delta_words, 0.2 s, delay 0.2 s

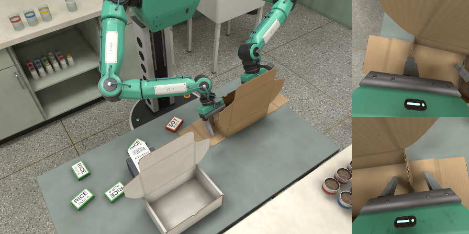R 140 1026 860, 33 83 -44, -81 1 -58, 75. L 325 975 997, 25 90 -37, -82 0 -58, 0. Base. Camera 1048, -3 74 67, 100 5 0

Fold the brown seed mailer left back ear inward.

R down 4 away 1 tipaway 0 close 75 L down 3 tipaway 0 B500500500
